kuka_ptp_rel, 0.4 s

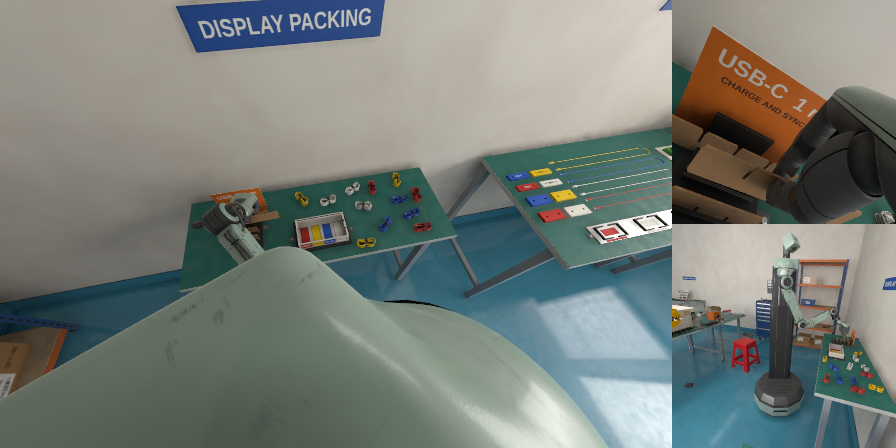R joints -100 20 96 -28 -82 38, 58 627 881, 5 9 -99, 54 83 11, 0, tips 20 48 148, 23 64 150, 8 52 79, -13 49 71. Torso joints 632. Base. Head 56 59. Camera 68 57 1597, 29 43 -85, 83 -56 0

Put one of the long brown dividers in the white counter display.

PTP_REL {A1 9.62, A2 -8.11, A3 13.99, A4 5.78, A5 -1.84, A6 -11.24}
SET_middle({middle_x 0.0, middle_y 0.5, middle_z -1.1})
SET_ring({ring_x 0.0, ring_y 0.9, ring_z -2.3})
